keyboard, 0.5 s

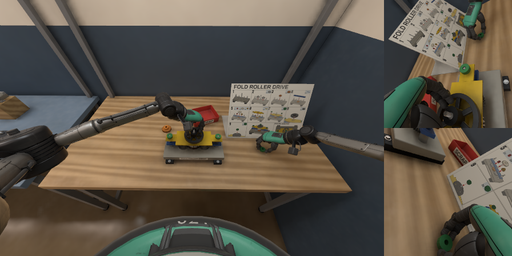R 381 588 371, 1 100 -2, -71 2 70, 20, tips 15 29 124, 23 64 125, 6 64 125, -10 43 56, -22 42 51. L 10 451 376, 0 100 0, -83 0 -56, 39, tips 15 -20 124, 24 -74 125, 7 -74 125, -10 -40 66, -21 -39 60. Base. Head 0 47. Camera 604, 0 75 66, 100 0 0

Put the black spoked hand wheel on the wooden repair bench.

R> x15 L> x15 thumb 0 -5 0 index 0 9 0 middle 0 9 0
